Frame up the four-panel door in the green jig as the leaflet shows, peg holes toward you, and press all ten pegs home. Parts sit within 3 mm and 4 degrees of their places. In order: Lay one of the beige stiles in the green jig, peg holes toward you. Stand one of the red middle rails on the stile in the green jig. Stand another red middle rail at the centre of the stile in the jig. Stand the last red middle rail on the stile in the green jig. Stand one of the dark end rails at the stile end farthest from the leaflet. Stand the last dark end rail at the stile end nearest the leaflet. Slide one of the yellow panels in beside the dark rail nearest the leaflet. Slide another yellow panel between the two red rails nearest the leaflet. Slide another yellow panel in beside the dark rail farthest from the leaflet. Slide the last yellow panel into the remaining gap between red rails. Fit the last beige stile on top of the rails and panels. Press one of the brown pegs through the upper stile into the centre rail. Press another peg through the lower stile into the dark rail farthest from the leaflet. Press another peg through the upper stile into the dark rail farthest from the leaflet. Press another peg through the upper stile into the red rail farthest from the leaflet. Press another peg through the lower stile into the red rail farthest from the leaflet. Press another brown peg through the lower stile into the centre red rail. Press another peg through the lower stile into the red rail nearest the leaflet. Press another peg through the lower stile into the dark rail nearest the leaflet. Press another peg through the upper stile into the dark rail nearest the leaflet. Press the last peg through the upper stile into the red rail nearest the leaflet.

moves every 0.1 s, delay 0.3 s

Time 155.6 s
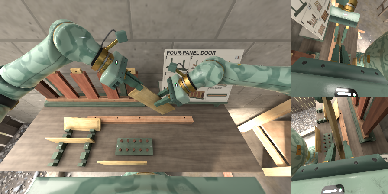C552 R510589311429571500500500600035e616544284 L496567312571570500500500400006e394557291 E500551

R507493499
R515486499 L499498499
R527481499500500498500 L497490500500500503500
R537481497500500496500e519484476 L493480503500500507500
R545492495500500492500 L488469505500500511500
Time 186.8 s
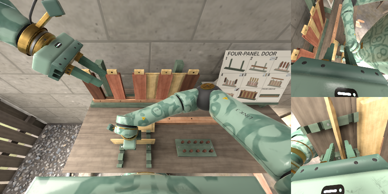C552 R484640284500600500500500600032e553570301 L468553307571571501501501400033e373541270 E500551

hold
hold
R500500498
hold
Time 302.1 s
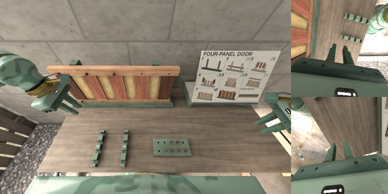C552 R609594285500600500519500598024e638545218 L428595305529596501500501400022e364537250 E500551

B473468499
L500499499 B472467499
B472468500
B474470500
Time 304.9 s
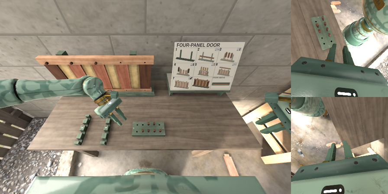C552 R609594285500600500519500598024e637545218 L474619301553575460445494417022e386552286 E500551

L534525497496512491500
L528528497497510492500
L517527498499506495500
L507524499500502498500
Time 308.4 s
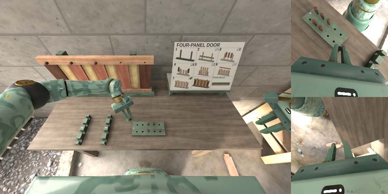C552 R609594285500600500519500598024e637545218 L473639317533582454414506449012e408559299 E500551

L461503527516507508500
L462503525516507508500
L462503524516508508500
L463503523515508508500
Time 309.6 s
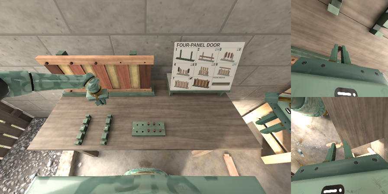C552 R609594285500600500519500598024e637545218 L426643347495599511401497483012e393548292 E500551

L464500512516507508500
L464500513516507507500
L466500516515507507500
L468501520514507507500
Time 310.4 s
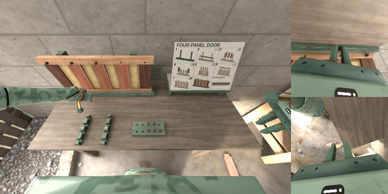C552 R609594285500600500519500598024e637545218 L396643359482582555402479500012e381551281 E500551

hold
hold
L500499500
L499498502
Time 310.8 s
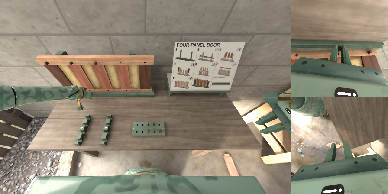C552 R609594285500600500519500598024e637545218 L394644366481580558403477500012e384553283 E500551

L498498504
L498498505
L499499505
L500499505
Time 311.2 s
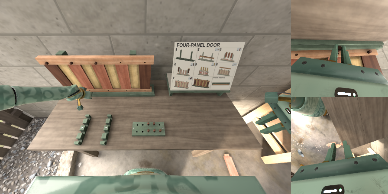C552 R609594285500600500519500598024e637545218 L393644366481579558403477500012e384553284 E500551

L500499505
L500499506
L500500506
L500499506
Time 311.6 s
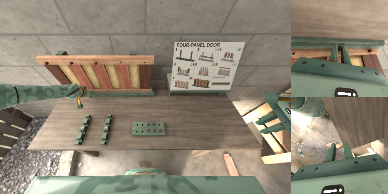C552 R609594285500600500519500598024e637545218 L393643369481580558403477500012e385553285 E500551

L500499505
L499499506
L499499507
L499499507501500500500
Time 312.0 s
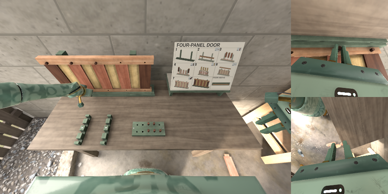C552 R609594285500600500519500598024e637545218 L393643371481580557403477500012e387553286 E500551

L499499505
hold
hold
hold
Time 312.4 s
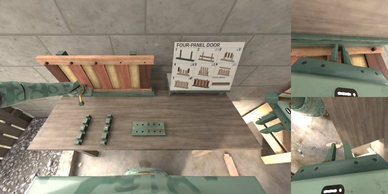C552 R609594285500600500519500598024e637545218 L393643373482580557403477500012e388554287 E500551

L500500500500500500500
hold
hold
hold
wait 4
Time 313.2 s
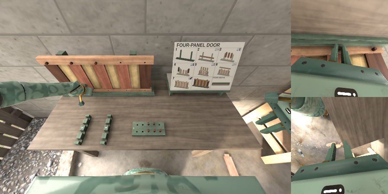C552 R609594285500600500519500598024e637545218 L393643373482580558403477500012e388554287 E500551

L500500500500500500510
L500500500500500500508
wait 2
L500499498
L500500495
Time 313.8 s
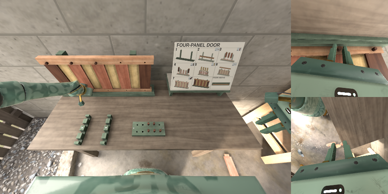C552 R609594285500600500519500598024e637545218 L393643373482580558403477500020e388554287 E500551

L499500491501500500500
L499501488
L499500488
L500500493
hold
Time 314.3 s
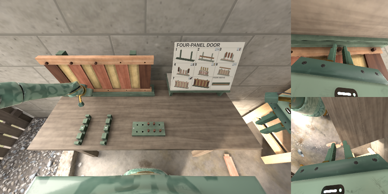C552 R609594285500600500519500598024e637545218 L393644371482579558403477501020e387554286 E500551

hold
L500500499500500500481
hold
hold
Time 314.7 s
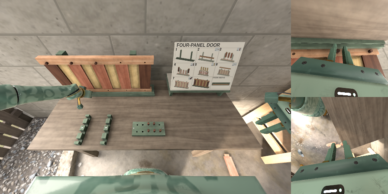C552 R609594285500600500519500598024e637545218 L393644368482579558403477500020e385553284 E500551

hold
L500499501
L500499504
L500499507
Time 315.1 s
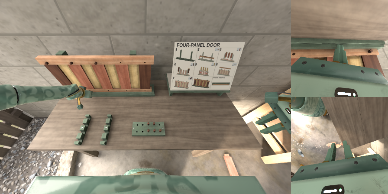C552 R609594285500600500519500598024e637545218 L393644368482579558403477500000e385553284 E500551

L500500509
L500499511
L501498513
L502498514
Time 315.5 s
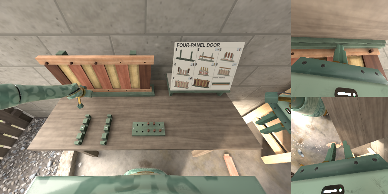C551 R609594285500600500519499598024e637545218 L393644369481580558403477500000e386554285 E500551

L501498511
L500498508
hold
hold
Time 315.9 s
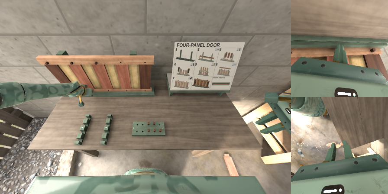C551 R609594285500600501519499598024e637545218 L393644372481580557403477500000e388554287 E500551

hold
L501498506
L501497497
L502497485501500500500
L509498472497498498500
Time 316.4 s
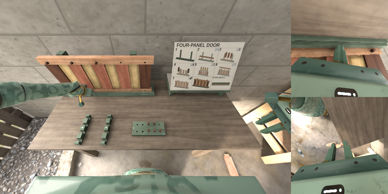C551 R609594285500600501519499598024e637546218 L393644372481580557403477500000e388554288 E500551

L519496466494495495510
L529497470490493492507
L535498477487491491500
L538499481486490490503
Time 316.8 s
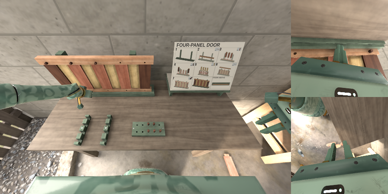C552 R609594285500600500519500598024e637545217 L394643366482581556402478500000e384552283 E500551

L538498481486490490506
L538497480486490490500
L538497480486491490500
L539497480486491490500
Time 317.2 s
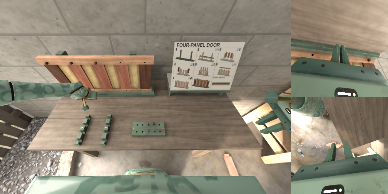C552 R609594285500600500519500598024e637545218 L410642354487592538401491488010e386548286 E500551

L539497480486490489504
L540496480486490489500
L538496480487490490503
L539496480486490490500
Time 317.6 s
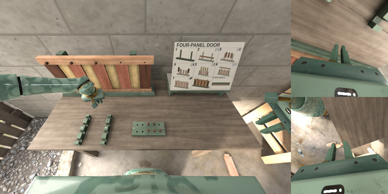C552 R609594285500600500519500598024e637545218 L426641346497598518403502475014e390548290 E500551

L539496481486490490500
L540495481486491490500
L539495481487491490505
L539495481487490490500
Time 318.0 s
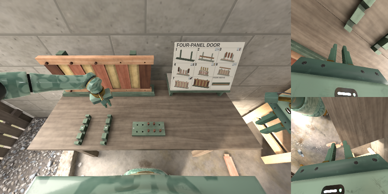C552 R609594285500600500519500598024e637545218 L440640339508600502408508461017e393549292 E500551

L539494482487490489500
L538494482487490489500
L539494481487490490500
L539494482487491490500
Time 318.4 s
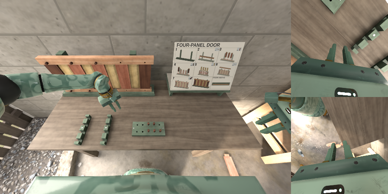C552 R609594285500600500519500598024e637545218 L457638331524596485417512446022e398553295 E500551

L539494482487491490500
L539494482487490490500e510514501
L539493482487490489500
L539493483487490489500
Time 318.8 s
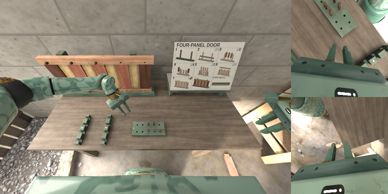C552 R609594285500600500519500598024e637545218 L474636324540587472427512433022e402559296 E500551

L539494483487490490500
L538498484487491490500
L534504486488492491500
L521514491493494494500
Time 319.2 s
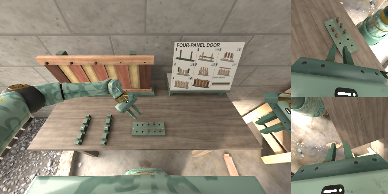C552 R609594285500600500519500598024e637545218 L491633316557573463439508421022e406566296 E500551

L509520495497497497500
L502515498
hold
hold
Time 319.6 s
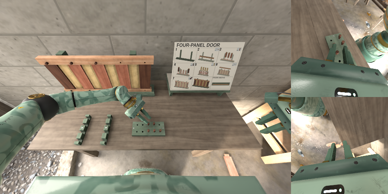C552 R609595285500600500519500598024e637545218 L504635311569560460449500414022e412575294 E500551

L499500500
hold
hold
L499505501
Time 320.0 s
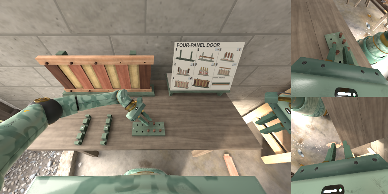C552 R609594285500600500519500598024e637545218 L505639310570559460450500413022e413578293 E500551

L498510502
L499513502
L500512501
L500507500
L500502499
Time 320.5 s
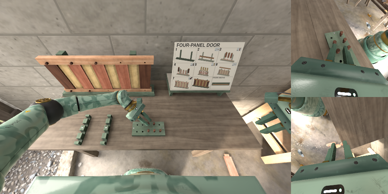C552 R609594285500600500519500598024e637545218 L505642311570559460450500413022e414579293 E500551

hold
L499500500500500500478
hold
hold
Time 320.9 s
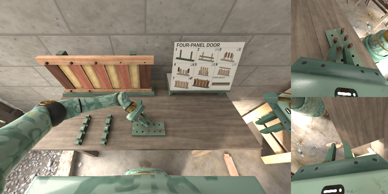C552 R609594285500600500519500598024e637545218 L505645311570559460450501413022e416581292 E500551

hold
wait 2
L500490500
L499480500501500500500
L492479504505502502500
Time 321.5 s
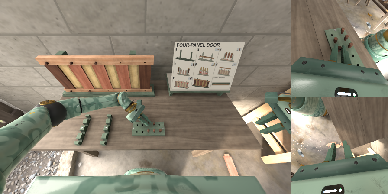C552 R609594285500600500519500598024e637545218 L504645311570559460450501413012e416581292 E500551

L484484509509504504500
L478493512511506505500
L473501515514507507500
L472505516515507507500
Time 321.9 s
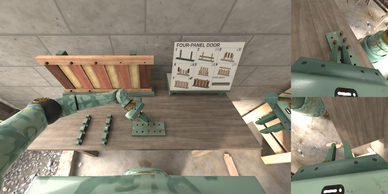C552 R609594285500600500519500598024e637545218 L503639312569561461449503414012e412577293 E500551

L471504517516507507500
L471504517515507508500
L472504517515507508500
L472504517516507508500
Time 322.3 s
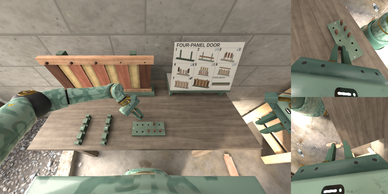C552 R609595285500600500519500598024e637545218 L492638318560574468441514421012e407569295 E500551

L471504517516507507500e490484500
L471503518515507507500
L472503518515507507500
L472503518515507508500
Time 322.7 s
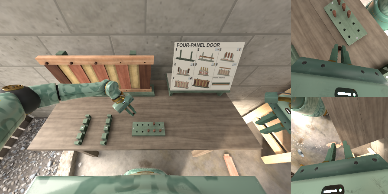C552 R609595285500600500519500598024e637545218 L480640325548585481431524432012e402563294 E500551

L472502517516507508500
L472502517516507507500
L472502518515507507500
L471502518515507508500
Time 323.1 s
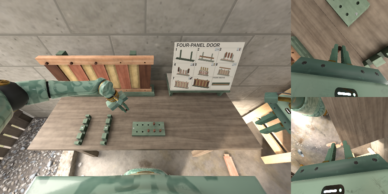C552 R609595285500600500519500598024e637545218 L468641333538593497421530446012e398558294 E500551

L472501518516507507500
L473501517516507507500
L473502518516507507500
L473502518515506507500
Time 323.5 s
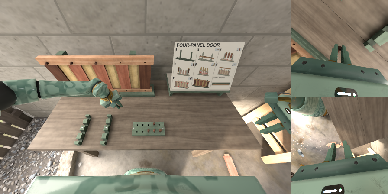C552 R609595285500600500519500598024e637545218 L454642342527595517412532464012e392554290 E500551

L472501518516507507500
L472500518516507508500
L472500518516507508500
L474500521515506507500
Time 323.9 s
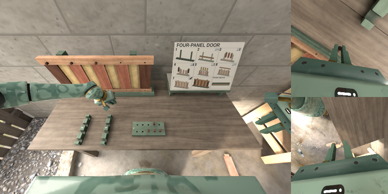C552 R609595285500600500519500598024e637545218 L443643350520591536406529481012e388554287 E500551

L478501524513505505500
L486502526509504504500
L494502524
L499501515
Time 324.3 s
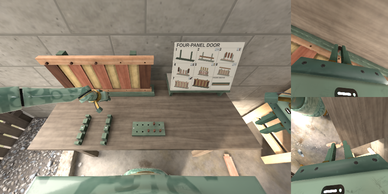C552 R609595285500600500519500598024e637545218 L431643358516583553402521496012e385556284 E500551

L500499505
hold
hold
hold
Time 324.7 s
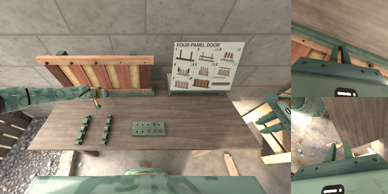C552 R609595285500600500519500598024e637545218 L429644366515581557402518500012e388557286 E500551

L500500501502500500500
L500499503503500500500
L499499505
L499499506
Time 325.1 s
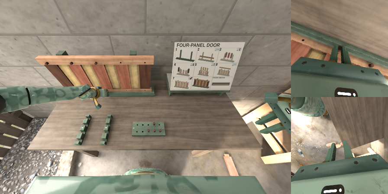C552 R609595285500600500519500598024e637545218 L429644366515581557402518500012e388557286 E500551

L500499506
L501499505
L500499505
L500500505
